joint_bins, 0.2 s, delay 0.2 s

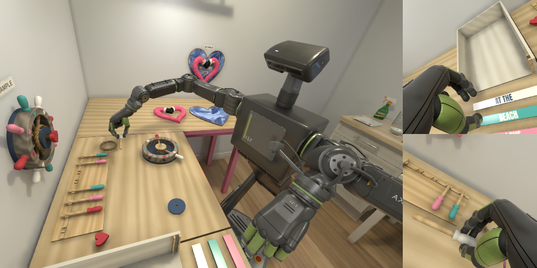R joints 89 83 -94 95 77 -49 38, 501 -471 94, 4 18 -98, 96 -29 -2, 13, tips 14 32 124, 24 59 126, 6 61 125, -10 42 56, -22 42 51. L joints 110 71 -86 132 78 -85 62, 403 247 232, 0 0 -100, -100 0 0, 28, tips 15 -25 124, 23 -69 125, 6 -68 125, -10 -40 66, -21 -39 60. Torso joints 376. Base. Camera 670 312 609, -56 -65 -52, -81 57 15

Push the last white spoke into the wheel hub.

120 128 131 96 187 111 30 0 128 128 128 128 128 128 128 128 128 128 128 128 128 128 128 128 128 128 128 128 128 128 75 128 128 128 128 128 128 128 128 128 128 128 128 128 128 128 128 128 128 128
